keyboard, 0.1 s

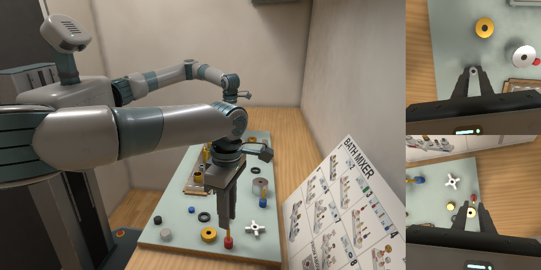R 37 441 459, 0 100 0, -49 0 -87, 26. L 109 510 1095, 0 100 0, 1 0 -100, 23. Base. Camera 556, -2 42 91, 100 5 0

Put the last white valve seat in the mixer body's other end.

L> a6 r12 s14 x5
